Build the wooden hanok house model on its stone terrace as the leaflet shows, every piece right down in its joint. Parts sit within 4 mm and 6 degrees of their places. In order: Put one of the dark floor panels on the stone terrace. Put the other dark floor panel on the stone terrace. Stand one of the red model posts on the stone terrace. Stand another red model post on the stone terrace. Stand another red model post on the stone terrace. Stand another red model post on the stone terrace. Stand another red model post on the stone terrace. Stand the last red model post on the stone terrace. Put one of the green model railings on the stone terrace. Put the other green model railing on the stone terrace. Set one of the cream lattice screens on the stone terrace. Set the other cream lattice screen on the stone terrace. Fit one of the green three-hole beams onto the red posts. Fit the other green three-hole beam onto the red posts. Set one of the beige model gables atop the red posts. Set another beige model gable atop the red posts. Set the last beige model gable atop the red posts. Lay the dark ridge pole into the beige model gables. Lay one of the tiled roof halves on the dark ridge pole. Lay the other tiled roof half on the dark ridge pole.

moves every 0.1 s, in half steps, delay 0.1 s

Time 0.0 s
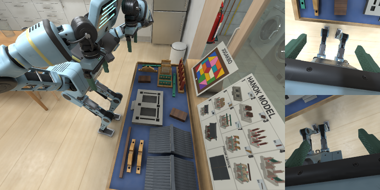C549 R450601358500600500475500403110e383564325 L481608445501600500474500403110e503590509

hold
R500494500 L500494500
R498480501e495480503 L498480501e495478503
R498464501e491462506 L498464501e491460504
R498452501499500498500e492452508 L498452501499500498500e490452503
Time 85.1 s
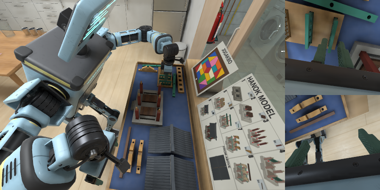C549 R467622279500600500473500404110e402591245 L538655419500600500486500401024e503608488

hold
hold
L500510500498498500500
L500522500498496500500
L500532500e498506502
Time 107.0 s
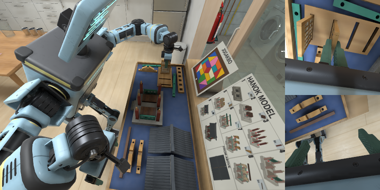C549 R467622279500600500473500404110e402592245 L541652450500600499488499401007e489604507

L500456498
L498438490500506500500e507476493
L496426480500512500500e513470485
L491440463500524500500e518476476
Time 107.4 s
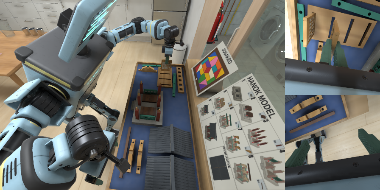C549 R467622279500600500473500404110e402592245 L541641449501600499485499401007e489601506

L486464450502532500500e521482473
L485474444502536500500
L485476442500538500500
L485478444498538500500
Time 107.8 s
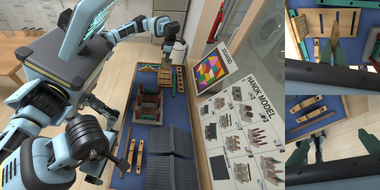C549 R467622279500600500473500404110e402591245 L538632438501600500462500407007e494596500

L485476444500538500500
L485476444500536500500
L485476442500536500500
L485476444500536500500
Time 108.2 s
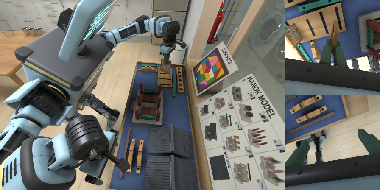C549 R467622279500600500473500404110e402592245 L535627426501600500438500422007e499594493

L485476444500536500500e519480460
L485476444500538500500e518476456
L485476444500538500500e514474459
L485476444500536500500e512464455
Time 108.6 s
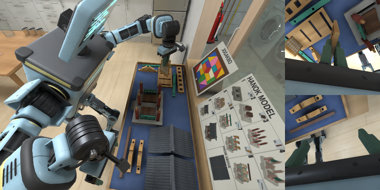C549 R467622279500600500473500404110e402592245 L531622414501600500418500442007e503590484

L485476444500536500500
L485476444500538500500
L485478444500538500500e507474454
L485476444500536500500e503464453
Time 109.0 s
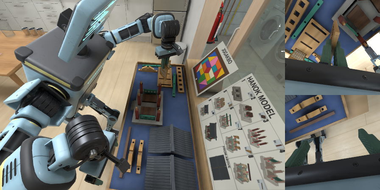C549 R467622279500600500473500404110e402592245 L528617402500600500406500467007e506585474

L483474444500536500500e503470453
L485478442498538500500e506482448
L485490446500536500500
L486520450500532498500
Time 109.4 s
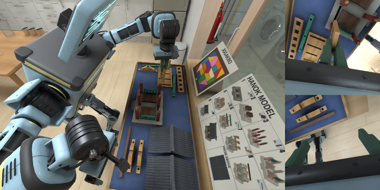C549 R467622279500600500473500404110e402592245 L525612389500600500400500494007e507578463

L487554454500530498500
L492584471500520500500
L498598488e513548502
L500602498e510548510
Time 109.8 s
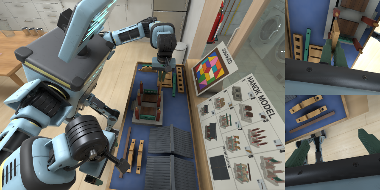C549 R467622278500600500473500404110e402592245 L523625381501600500401501512007e510584456

L500592500498500500500e508542509
L500570500e505530505
L500548500
L500524500
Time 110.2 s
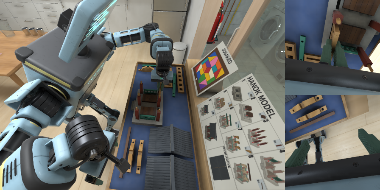C549 R467622279500600500473500404110e402592245 L523643381501600500401501512007e511592457

hold
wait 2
L500502502
L500506502
L500508502502500502500
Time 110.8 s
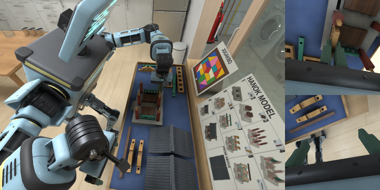C549 R467622279500600500473500404110e402592245 L523645381501600499401501512007e512594458

L500508502
L500508500
L500508500
L500506500
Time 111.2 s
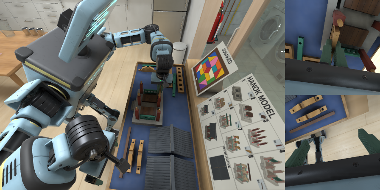C549 R467622279500600500473500404110e402592245 L523647382500600501401500512007e512595457

L500506500
L500506500
L500508500
L500508500
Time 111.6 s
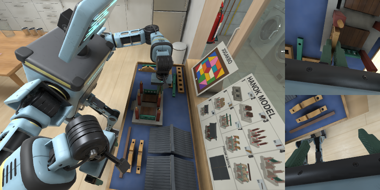C549 R467622279500600500473500404110e402592245 L523648382500600500401500512007e512596457

L500510500
L500510500
L500510500
L500508500
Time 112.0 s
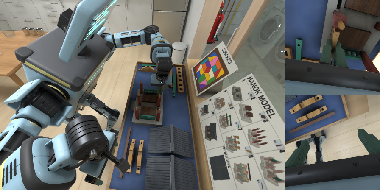C549 R467622279500600500473500404110e402592245 L523651382500600500401500512007e512597458

hold
hold
L500500500
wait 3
L500500500500500500512
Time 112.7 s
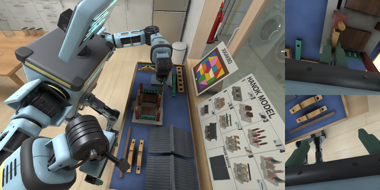C549 R467622279500600500473500404110e402592245 L523651382500600500401500512007e512597458

hold
hold
hold
L500492500
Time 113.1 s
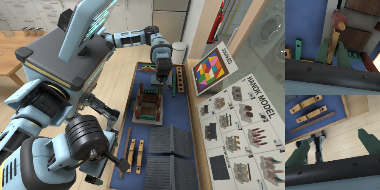C549 R467622279500600500473500404110e402592245 L523651382500600500401500512019e512597458

L500472500
L500446502
L502422510500494500500
L507418525500486500500
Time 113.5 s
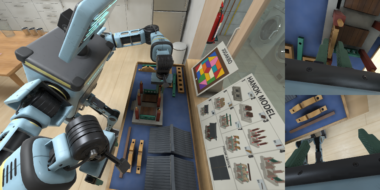C549 R467622279500600500473500404110e402592245 L523645382500600500401500512019e512595458

L513444548500474500500e488468541
L517474566500466500500
L518494572500462500500
L518502570500464500500
